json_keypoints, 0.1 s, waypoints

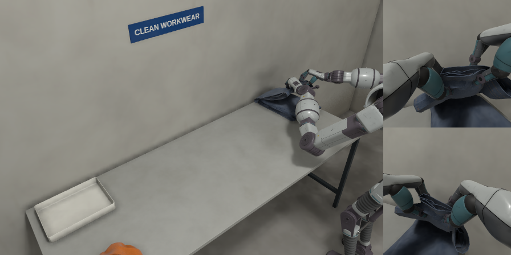R 807 -243 1019, 53 43 -73, 81 0 59, 4, tips 17 38 154, 30 60 154, 9 65 156. L 828 -159 1000, 54 -43 -73, -81 -1 -59, 6, tips 24 -36 154, 31 -64 155, 3 -61 155. Base. Camera -443 1646 2176, 67 -46 -58, -60 -80 -4
{"right": {"points": [743.3, -294.7, 1106.5, 797.0, -242.9, 1011.8, 816.4, -242.8, 1025.9], "thumb": [16.5, 38.2, 153.8], "index": [30.0, 60.2, 154.1], "middle": [8.7, 64.9, 156.2]}, "left": {"points": [763.8, -107.6, 1087.6, 817.6, -159.2, 992.7, 838.5, -158.9, 1007.9], "thumb": [23.5, -36.1, 154.4], "index": [31.2, -64.0, 155.4], "middle": [3.1, -60.8, 154.5]}, "base": [0.0, 0.0, 0.000]}

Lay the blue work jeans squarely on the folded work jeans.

{"right": {"points": [716.6, -295.3, 1080.4, 772.5, -243.8, 987.0, 788.7, -244.0, 998.7], "thumb": [25.1, 76.2, 139.2], "index": [28.1, 39.4, 144.5], "middle": [7.3, 50.3, 148.2]}, "left": {"points": [741.0, -106.9, 1063.8, 795.9, -159.5, 970.4, 812.1, -159.6, 982.1], "thumb": [25.3, -75.9, 139.5], "index": [27.8, -38.6, 143.4], "middle": [6.7, -50.3, 148.3]}}
